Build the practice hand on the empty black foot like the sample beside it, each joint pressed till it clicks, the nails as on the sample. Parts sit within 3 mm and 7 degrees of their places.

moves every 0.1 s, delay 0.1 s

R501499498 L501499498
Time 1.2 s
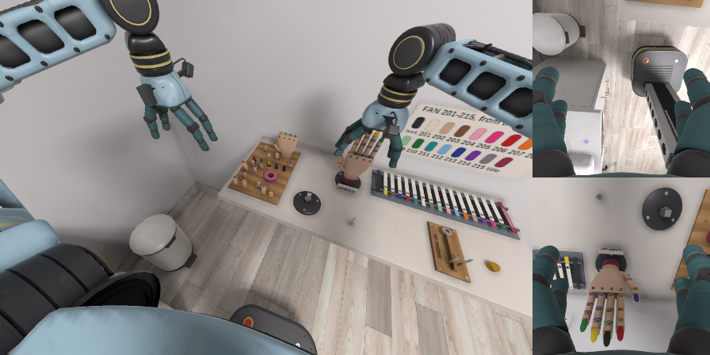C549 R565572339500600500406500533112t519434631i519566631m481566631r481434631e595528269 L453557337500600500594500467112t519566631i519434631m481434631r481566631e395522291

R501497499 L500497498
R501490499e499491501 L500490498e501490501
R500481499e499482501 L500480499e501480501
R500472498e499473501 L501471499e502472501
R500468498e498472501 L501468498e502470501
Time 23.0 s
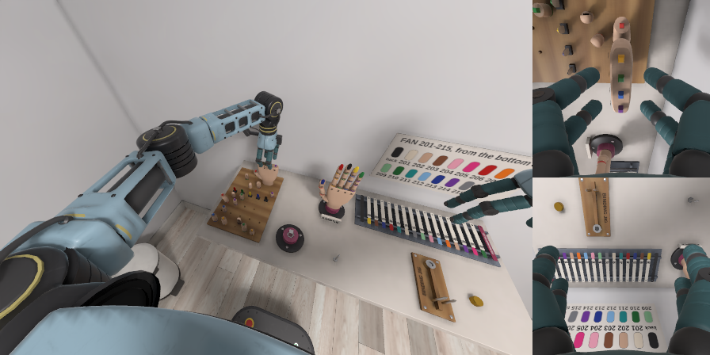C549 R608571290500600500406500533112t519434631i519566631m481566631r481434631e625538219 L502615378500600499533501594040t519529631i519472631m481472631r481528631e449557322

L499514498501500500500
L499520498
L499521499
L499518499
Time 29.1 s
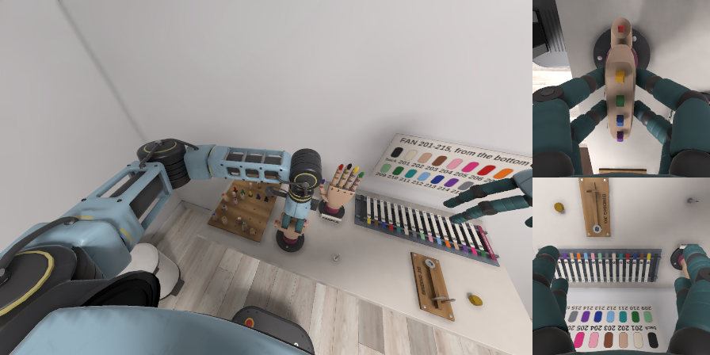C549 R608571291500600500406500533112t519434631i519566631m481566631r481434631e626538220 L522619316500600499534501594018t519517629i519482630m481482630r481517630e446565322

hold
L500507500
L500504500
L500502500
L500500500t500472484i500542471m500541471r500460472
Lt500490496i500517493m500516493r500484493
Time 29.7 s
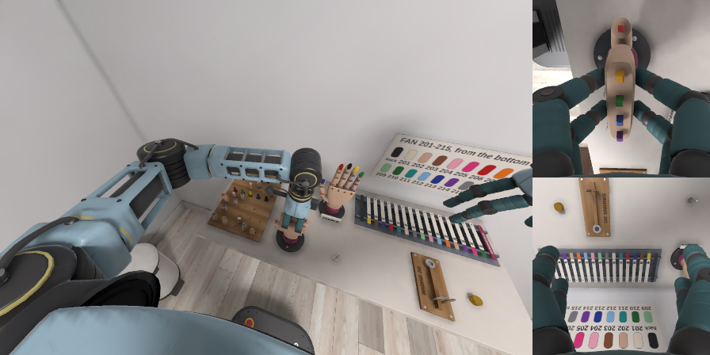C549 R608571291500600500406500533112t519434631i519566631m481566631r481434631e626538220 L522619316500600498534502594018t519517629i519482630m481482630r481517630e445565322

Lt500501500i500499500m500499500r500501500
L499500499t500503500i500497500m500497500r500503500
L499500499t500505500i500496500m500496500r500505500
Lt500509501i500493500m500492500r500510500
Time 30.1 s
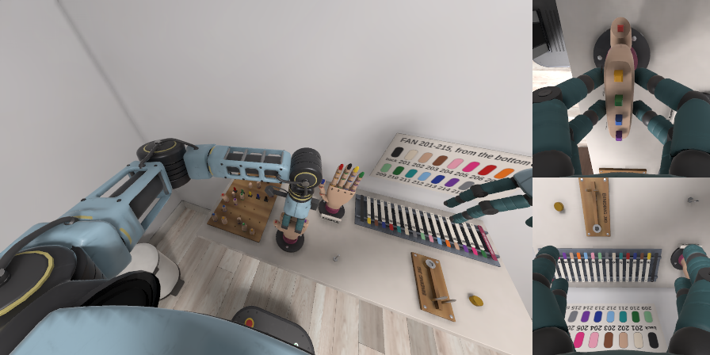C549 R608571290500600500406500533112t519434631i519566631m481566631r481434631e625538219 L522619315500600498534502594026t519520629i519478631m481478631r481520630e445565321

Lt499508501i500493500r500509501
Li500495500m500495500r500506501
L499498499i500498500
L499493499
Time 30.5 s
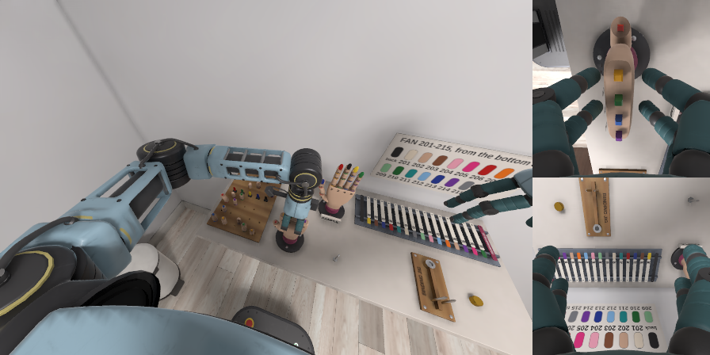C549 R608571290500600500406500533112t519434631i519566631m481566631r481434631e625538219 L521619315500600498534502594039t518527630i519472631m481472631r481528631e445565321

L498484500500502500500t500500501
L492471502499512498500
L484460505498524495500t500496500i500505500m500505500r500495500
L473462511496534494500t500495500
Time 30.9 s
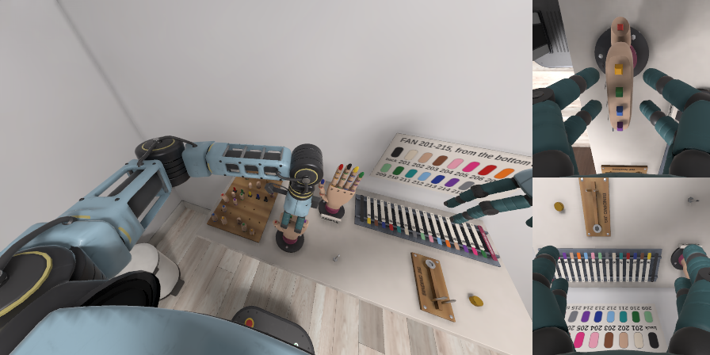C549 R608571290500600500406500533112t519434631i519566631m481566631r481434631e625538219 L520613315501600498541502591039t518528631i519472631m481472631r481528631e442562322

L465471516495539493500t500495500r500495500
L461484519494541494500t500499500i500501500m500501500r500499500
L460492521494541494500t500490497i500515496m500515496r500484495
L461499520494542495500t500498500i500502500m500503500r500498500
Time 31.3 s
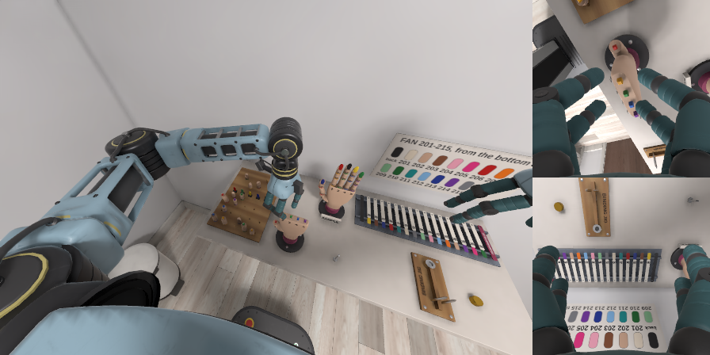C549 R608571290500600500406500533112t519434631i519566631m481566631r481434631e625538219 L510604321506599490576502565030t518523631i519477631m481476631r481523631e429559320

L462502520493542496500t500490497i500514495m500514495r500485495
L464505520493542497500t500503502i500495502m500496502r500505502
L465507520493542498500t500504501i500495502m500495502
L466509520493542498500
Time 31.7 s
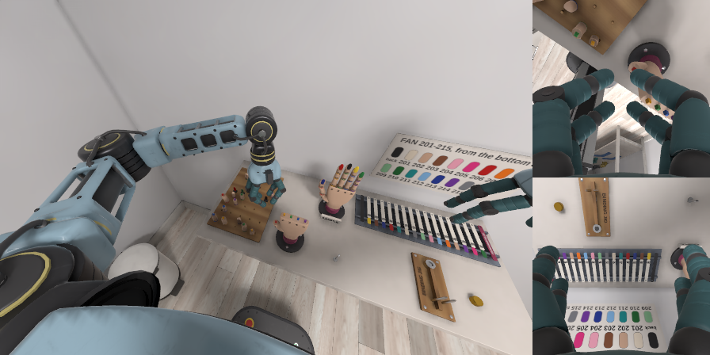C549 R608571290500600500406500533112t519434631i519566631m481566631r481434631e625538219 L498604327504598480597501523017t518517630i519484629m481484629r481515629e422559318

L466510519492542499500
L467511519492542501500
L468512519493542502500e505494503
L469513520493542503500r500501500e506488504
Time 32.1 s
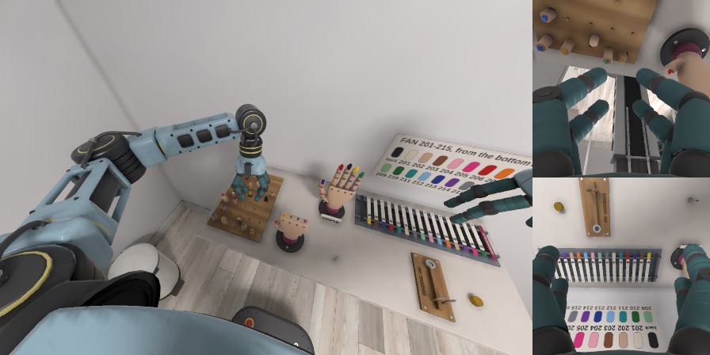C549 R608571290500600500406500533112t519434631i519566631m481566631r481434631e625538219 L486608334493596471597500475026t518521631i519479631m481479631r481520631e421559317

L469514521494542503500e507483505
L469516521494542504500e509486505
L470517521495542505500e510486505
L470519522496542506500e509491504
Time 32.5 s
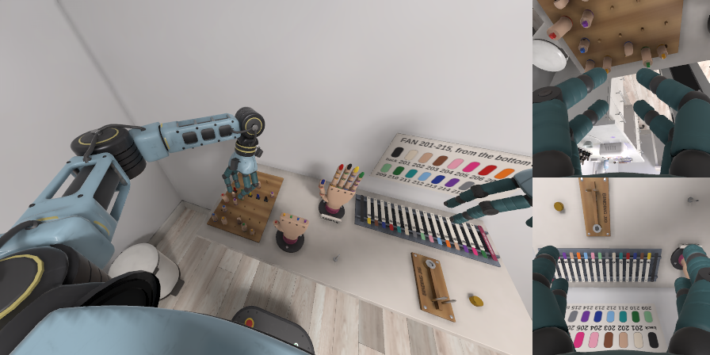C549 R608571290500600500406500533112t519434631i519566631m481566631r481434631e625538219 L475614342473592473570499428026t518522631i519479631m481479631r481521631e423555319

L469522522496542506500
L468526522497541507500
L469530520498540507500
L473532516499535506500
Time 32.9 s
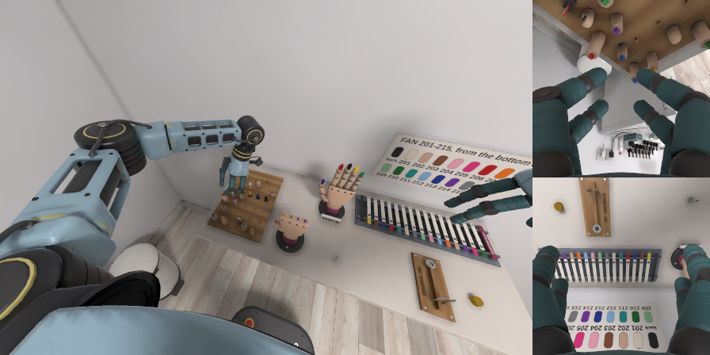C549 R608571290500600500406500533112t519434631i519566631m481566631r481434631e625538219 L465620349458589484535499406026t518522631i519479631m481479631r481521631e424554319

L479530511500528505500
L488521505500517503500
L494511502
hold
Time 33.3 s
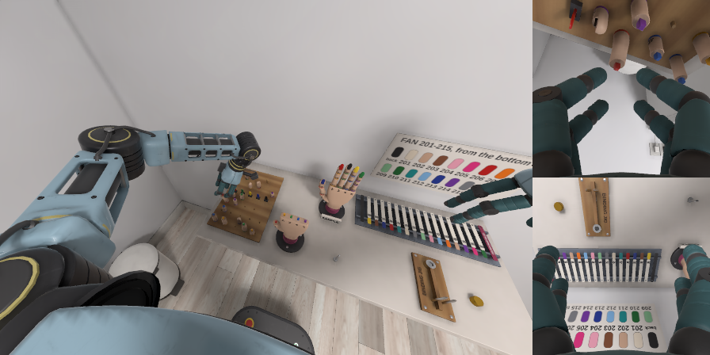C549 R608571290500600500406500533112t519434631i519566631m481566631r481434631e625538219 L459629353450586497506499400026t518522631i519479631m481479631r481521631e424556319

hold
hold
L498507499
L496514499501500499500
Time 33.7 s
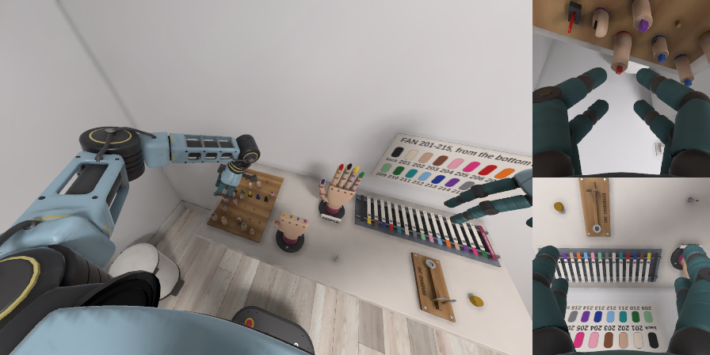C549 R608571290500600500406500533112t519434631i519566631m481566631r481434631e625538219 L458630353450586497505500400026t518522631i519479631m481479631r481521631e424556319

L494519499
L493520498
L494517498
L495514499
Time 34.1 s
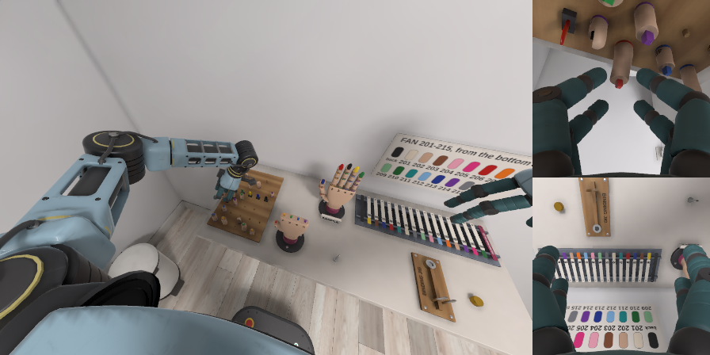C549 R608571290500600500406500533112t519434631i519566631m481566631r481434631e625538219 L457637353450587498505500400026t518522631i519479631m481479631r481521631e423559318

L497508499
L498504499
hold
Lt500495500i500505500m500505500r500495500
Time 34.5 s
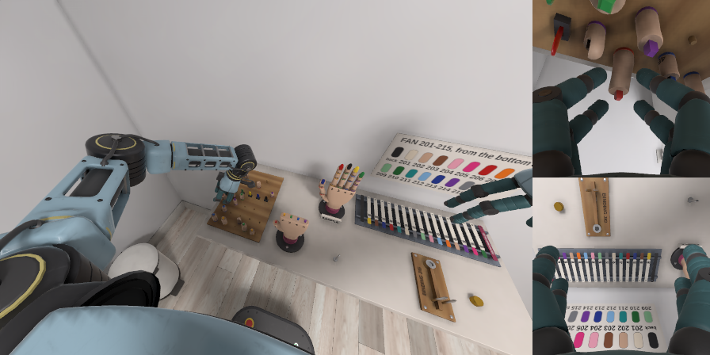C549 R608571290500600500406500533112t519434631i519566631m481566631r481434631e625538219 L456639353450587498505500400026t518521631i519479631m481479631r481521631e423560318

hold
Li500505500m500505500r500495500
Lt500495500i500505500m500505500r500495500
Li500506500m500505500r500495500
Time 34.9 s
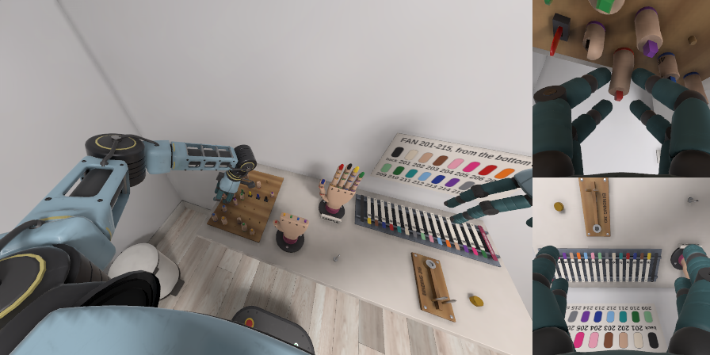C549 R608571290500600500406500533112t519434631i519566631m481566631r481434631e625538219 L456639353450587498505500400017t518517631i519483631m481484631r481516631e423560318

Lt500501500i500501500m500505500r500495500
Lm500505500r500495500
Li500500499m500505500r500495500
Lm500505500r500495500
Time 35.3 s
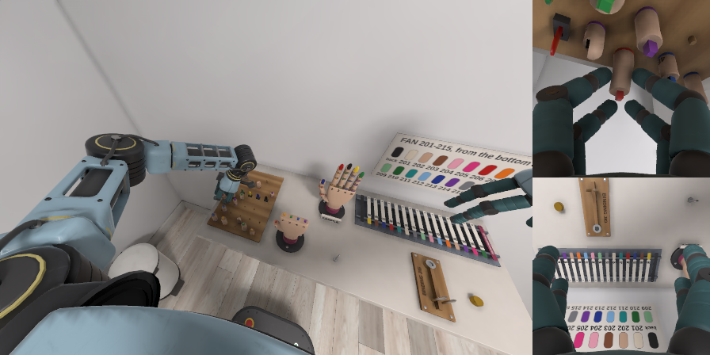C549 R608571290500600500406500533112t519434631i519566631m481566631r481434631e625538219 L456639353450587498505500400018t518518631i519483632m481490631r481510631e423560318

Lm500505500r500495500
Lt500494499i500510497m500508497r500492497
Lt500482493i500527487m500524486r500477486
Lt500473485i500540474m500536472r500465472
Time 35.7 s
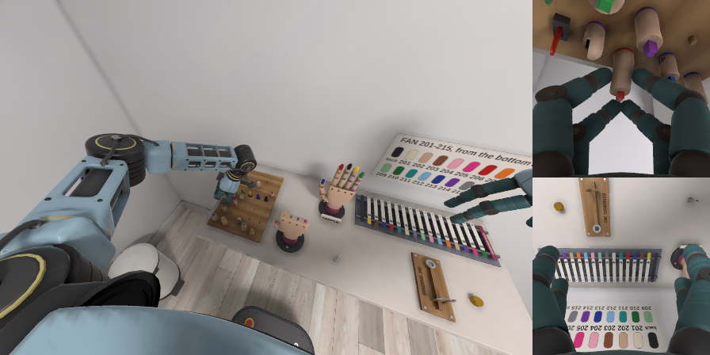C549 R608571290500600500406500533112t519434631i519566631m481566631r481434631e625538219 L456639353450587498505500400014t518516631i519486631m481495631r481506631e423560318

Lt500471482i500542469m500538467r500462467
hold
Lt500473484r500463468
hold
